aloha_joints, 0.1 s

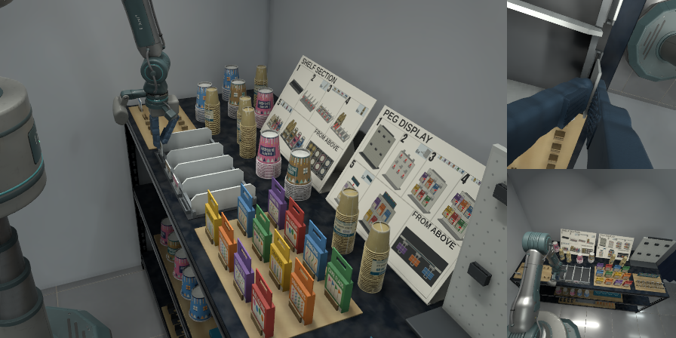R joints -3 55 113 25 14 -112, 502 53 64, -2 10 -99, -100 -2 2, 1. Torso joints 368. Base. Camera 255 -1256 746, 34 79 -51, 92 -38 2
[-0.058, 0.960, 1.968, 0.437, 0.244, -1.954, 0.02, 0.368, 0.000, 0.000, 0.000]

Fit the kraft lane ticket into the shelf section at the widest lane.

[-0.062, 0.983, 1.955, 0.437, 0.233, -1.942, 0.00, 0.368, 0.000, 0.000, 0.000]
